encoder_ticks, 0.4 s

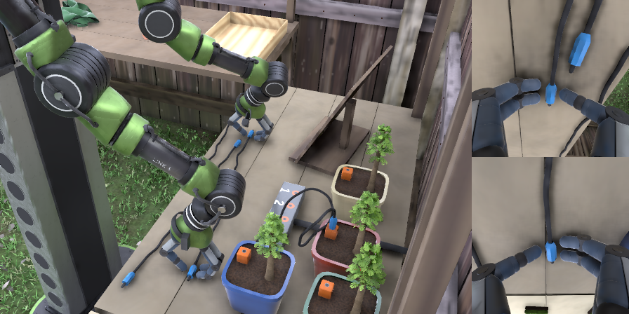R joints -22 23 33 -2 -96 9, 429 -101 1, 4 -12 -99, 96 28 0, 25, tips 0 -21 129, 12 21 130, -12 21 131. L joints 35 1 64 -19 -100 -17, 282 424 1, -3 12 -99, -97 -23 0, 25, tips 0 21 129, 12 -21 130, -12 -21 131. Torso joints 836. Base. Camera 857 -637 831, -41 69 -60, 86 51 0
1796,2305,2425,2028,955,2149,25,0,-21,129,12,21,130,-12,21,131,2445,2058,2773,1829,906,1858,25,0,21,129,12,-21,130,-12,-21,131,836,0,0,2048

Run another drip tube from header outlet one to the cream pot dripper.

1797,2310,2413,2028,962,2148,17,0,-17,130,12,17,131,-12,16,131,2445,2059,2768,1830,908,1860,17,0,17,129,12,-16,130,-12,-16,131,836,0,0,2048
